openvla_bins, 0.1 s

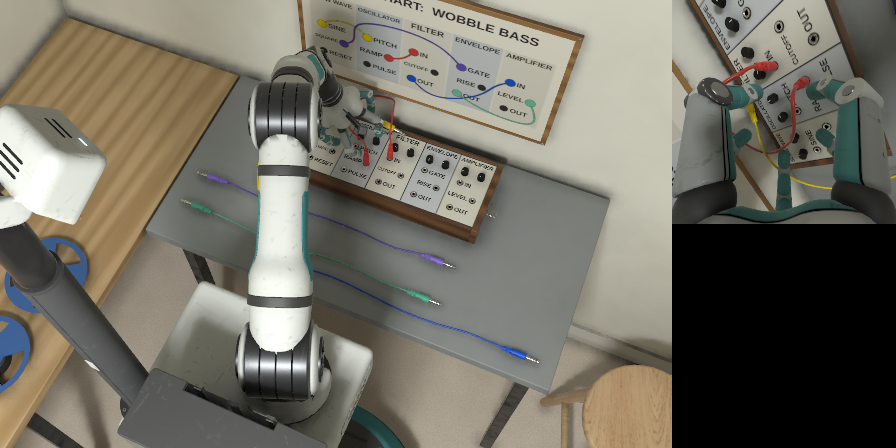R 47 -208 1731, 39 38 84, -88 -14 46, 90, tips 0 -51 146, 50 -16 145, 30 42 145, -32 45 144, -51 -16 145. Base. Camera 2347, -3 -48 -88

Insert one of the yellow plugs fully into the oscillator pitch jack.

128 127 126 128 128 128 136 128 128 128 127 128 128 128 128 128 128 128 128 128 128 128 128 128 128
